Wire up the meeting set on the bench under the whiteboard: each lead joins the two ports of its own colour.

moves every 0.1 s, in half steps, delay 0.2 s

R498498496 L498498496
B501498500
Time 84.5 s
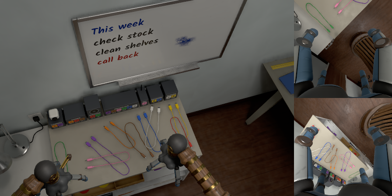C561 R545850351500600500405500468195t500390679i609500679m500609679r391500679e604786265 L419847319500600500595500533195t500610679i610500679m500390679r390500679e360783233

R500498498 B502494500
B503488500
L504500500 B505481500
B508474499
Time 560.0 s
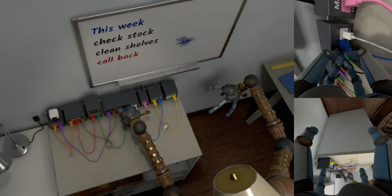C561 R634915472450587493449465422195t500390679i609500679m500609679r391500679e704867379 L484925457467565568583554489004t500515677i507503672m498492672r484494677e555905319

L500492497t500512503i517498507m501482507r488504502
L502488494t500512503m500487505r488505503
L504482491t500510503i510499504r490505503
L506474487i510498504r492504502e512494504
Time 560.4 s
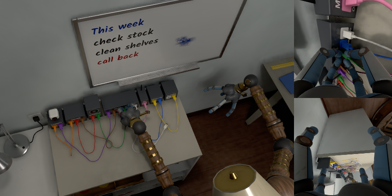C561 R634915472450587493449465422195t500390679i609500679m500609679r391500679e704867379 L483924456467565569583554489029t500524678i520501676m500475678r476498678e555905319

L509468484t500500501i502499502m500503500r500502501
L519466477500504500500t500495500i496500500m500505500r505499500
L525470468500510500500i493500499m500505500r507498499
L536474462501518498500t500494500i494500499m500505500r507498499
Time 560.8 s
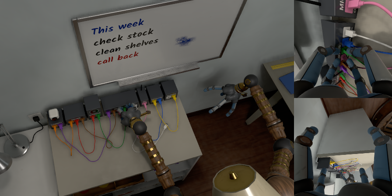C561 R634915472450586493449464422195t500390679i609500679m500609679r391500679e704867378 L486917453468565569583554488032t500527679i526500680m500476679r472502680e557906317

L549480458501524498500t500499499i498500499m500501499r502499499
L559486454502528501500t500496498i494500497m500506497r506500497
L566492451502532501500t500497500i499500500m500501500r502500500
L569496450501534498500t500497500i497500499m500503499r503500499
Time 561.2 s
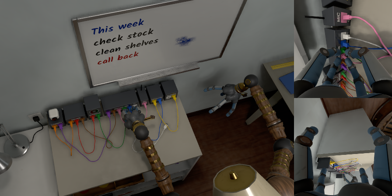C561 R634915472450586493449464422195t500390679i609500679m500609679r391500679e704867378 L497913444479564574580555475023t500522678i520500678m500480678r478500678e553912306

L569498453501536498500t500495498i493500497m500507497r507500497
L569502453501536498500t500500501i501500501m500499501r501500501
L571506454501536498500t500498499i499500499m500502499r502500499
L569508458501536498500t500496498i495500497m500505497r505500497
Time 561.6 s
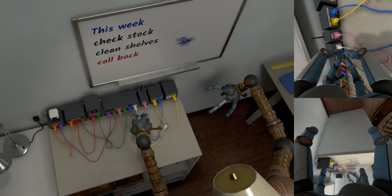C561 R634915472450586493449464422195t500390679i609500679m500609679r391500679e704867378 L511912435497563578572555458013t500518677i516500676m500485676r483500676e545918292

L569512458501536498500t500501500i503500501m500497501r498500501
L569516460501534498500t500503502i504500503
L567520464501534498500
L559526471501530498500
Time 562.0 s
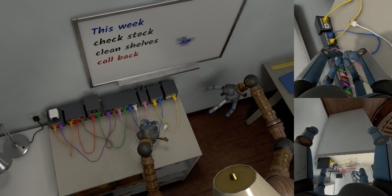C561 R634915472450586493449465422195t500390679i609500679m500609679r391500679e704867379 L528915426517562576559556442012t500517677i516500676m500485676r484500676e536921282

L549530478501524498500m500499501
L535530488501518498500
L522528496501510498500
L511518498500506500500
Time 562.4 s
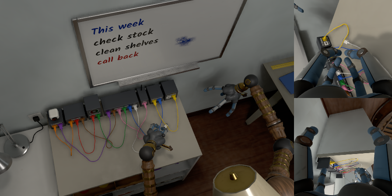C561 R634915472450587493449465422195t500390679i609500679m500609679r391500679e704867379 L541921420532562572547556432020t500520679i520500679m500480679r481500678e530922276

L504508498
hold
hold
hold
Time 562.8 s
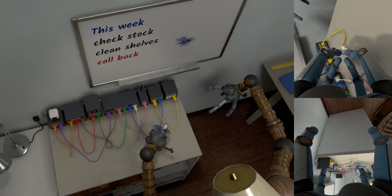C561 R634915472450587493449465422195t500390679i609500679m500609679r391500679e704867379 L543924421535561571544556430020t500520679i520500679m500480679r481500678e530922275

L507512515
L515526530
L517530529498500499500
L511526520
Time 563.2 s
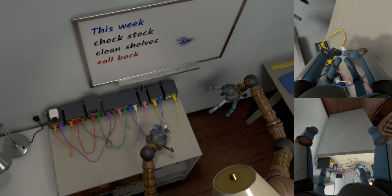C561 R634915472450587493449465422195t500390679i609500679m500609679r391500679e704867379 L545927424535561571544556430020t500520679i520500679m500480679r481500678e532921278

L504522508
L502516501
L498508499
L500504497t500497500i497500500m500503500r501501501
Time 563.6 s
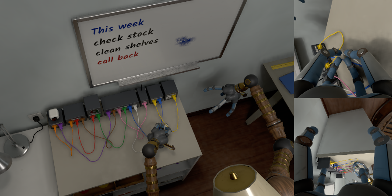C561 R634915472450587493449465422195t500390679i609500679m500609679r391500679e704867379 L547932427535562570544556429019t500519679i520500679m500480679r482499678e534921279

L498506499t500495500i495500500m500505500r503501501
Li494500500m500505500
L501504498t500496501i494500500m500506500r503502501
L501504498t500496501i494500500m500506500r503502501
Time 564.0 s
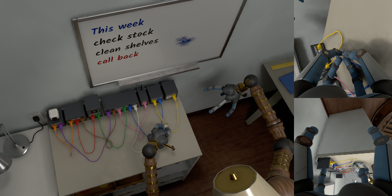C561 R634915472450586493449465422195t500390679i609500679m500609679r391500679e704867379 L546933427535562570544556430009t500513678i515500679m500485679r486498678e534921279

L501504498t500496501i494500500m500506500r503502501
L500506497t500495500i493500499m500507499r505502500
Lt500494500i491500501m500509500r506502500
Lt500493500i490501499m499511499r507503500
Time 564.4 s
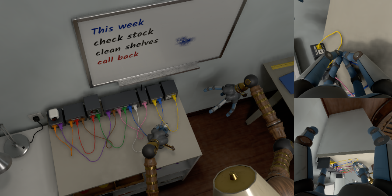C561 R634915472450587493449465422195t500390679i609500679m500609679r391500679e704867379 L546933427535562571544556430003t500509680i512499682m501487682r488497680e533921278

L500506500t500497499i489501497m499512497r509503500
L500504500t500495497r510503498
L497500493500496500500t500491495i484502492m499517492r512503492
L497494483500490500500t500486493i477501489m499524488r517503488
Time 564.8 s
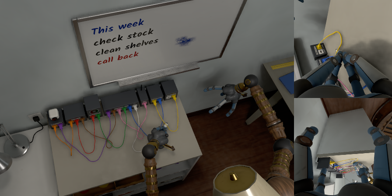C561 R634915472450587493449465422195t500390679i609500679m500609679r391500679e704867379 L546933427535562571544556430002t500508681i511499684m501487685r491497683e533921278

L494494467500482500500t500484492i474501487m499527486r520502486
L496496453500474500500t500485492i477501488m499523488r518502488e437502444
L507496444500470500500t500489495i483501492m500518492r514502492
L520496441501472498500t500488494i481501491m500519490r515502491
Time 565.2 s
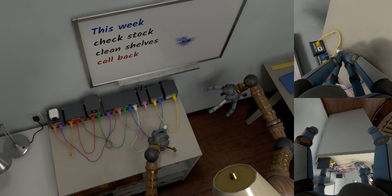C561 R634915472450586493449464422195t500390679i609500679m500609679r391500679e704867379 L545933421525562574553556436000t500508681i510499684m500489684r490498682e524922269

L522498447501478498500t500487493i479501490m500521489r517502490
L523500457500484500500t500486492i477501488m500523488r519502489
L515504471500490500500t500487493i479501489m500521489r517502490
L507508483500494500500t500489494i482501491m500518491r514502492
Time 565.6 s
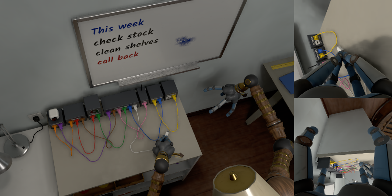C561 R634915472450586493449465422195t500390679i609500679m500609679r391500679e704867379 L550932410511561578564556447000t500508682i511499684m500489684r489498682e513921260

L504504491t500494496i487501494m499512493r509502494
L501500496t500506498i499501495m499501495r499502496
L500498497t500514500i507501495m499489498r492502498
L498496499t500512498i509501496m500492495r491502498
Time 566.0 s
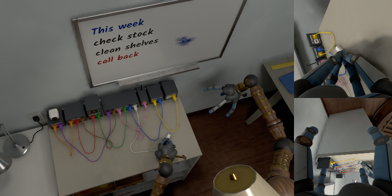C561 R634915472450587493449465422195t500390679i609500679m500609679r391500679e704867379 L551933408509561578565556449003t500510680i512500683m500488682r488498680e512920258

L497494498t500508499i507500497r490502499
L498492496t500505499r490502501
L498482496t500502500m500499500r491502502
L498470496t500500501
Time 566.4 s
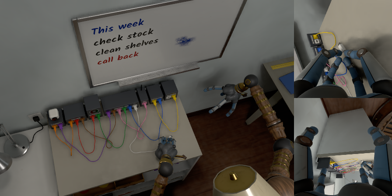C561 R634915472450587493449465422195t500390679i609500679m500609679r391500679e704867379 L551931408509562578565556449020t500520678i519500679m500481678r481500677e512920258

L498462486t500499500r498500501
L497458473t500499500r503499501
L495462469
L497468473
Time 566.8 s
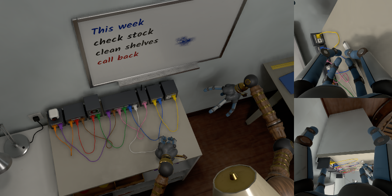C561 R634915472450586493449465422195t500390679i609500679m500609679r391500679e704867379 L550923404509561578565556449020t500520679i519500679m500480679r478500679e512920258

L497480483
L499492492e495498504
hold
L500498497
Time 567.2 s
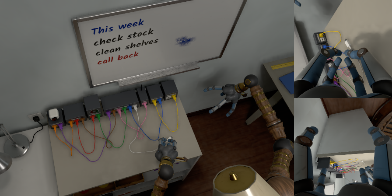C561 R634915472450586493449465422195t500390679i609500679m500609679r391500679e704867379 L550920401509562578565556449020t500520679i519500679m500480679r480500679e510920257

hold
hold
L497494500500514500500t500503500i503500500m500497500r498500500
L493490503500528500500t500508500i509500500m500491500r492500500
L491492506501532498500t500511500i511500500m500489500r490500500
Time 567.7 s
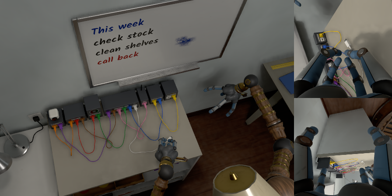C561 R634915472450586493449465422195t500390679i609500679m500609679r391500679e704867379 L550919401515562577561556444022t500521679i520500679m500479679r479500679e510920257

L493496507501534498500t500508500r491500500
L494498508500534500500
L494500508500532500500
L496500509500532500500e531506536
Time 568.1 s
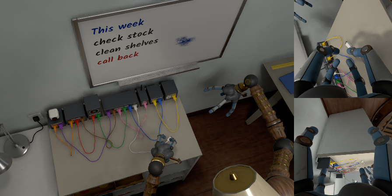C561 R634915472450587493449465422195t500390679i609500679m500609679r391500679e704867379 L549918403532562572547556431041t500531679i530500679m500470679r470500679e511920259

L493502510500534500500e544506545
L495504511500534500500
L495504511500532500500
L498506510500532500500
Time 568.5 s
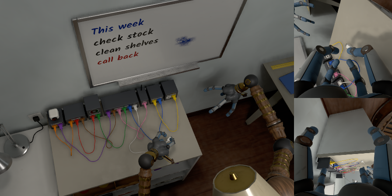C561 R634915472450587493449465422195t500390679i609500679m500609679r391500679e704867379 L549919405551561560525556421042t500531679i531500679m500469679r469500679e520921268

L498508510500532500500
L499510512500530500500
L499512512499526502500
L500508507499516502500
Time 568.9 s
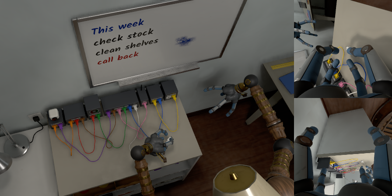C561 R634915472450587493449465422195t500390679i609500679m500609679r391500679e704867379 L549921407564560548508556418042t500531679i531500679m500469679r469500679e540920285

L499504502499506502500
L500500497499502502500
hold
hold
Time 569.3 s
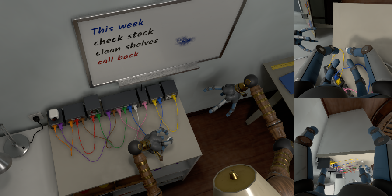C561 R634915472450587493449465422195t500390679i609500679m500609679r391500679e704867378 L550922408567561542501556417042t500531679i531500679m500469679r469500679e544918292

hold
L514514508500498500500
L529526518500496500500e510500497
L530530516e511500495
